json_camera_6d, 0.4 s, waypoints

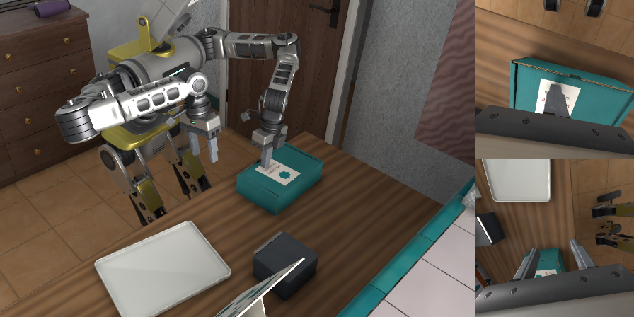R -90 -13 1232, 10 85 51, -73 -28 62, 60. L 83 15 1372, -10 84 53, 66 -34 67, 0. Base. Camera 928, 3 -79 -61
{"right": {"position": [-0.090, -0.013, 1.232], "rotation": [-0.671, 0.436, -0.600, -0.735, -0.284, 0.616], "gripper": 0.060}, "left": {"position": [0.083, 0.015, 1.372], "rotation": [-0.743, -0.419, 0.522, 0.661, -0.340, 0.669], "gripper": 0.000}, "base": [0.000, 0.000, 0.000]}

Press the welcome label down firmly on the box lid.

{"right": {"position": [-0.089, -0.012, 1.232], "rotation": [-0.671, 0.436, -0.600, -0.735, -0.285, 0.615], "gripper": 0.060}, "left": {"position": [0.083, 0.011, 1.368], "rotation": [-0.748, -0.416, 0.517, 0.655, -0.338, 0.676], "gripper": 0.000}, "base": [0.000, 0.000, 0.000]}
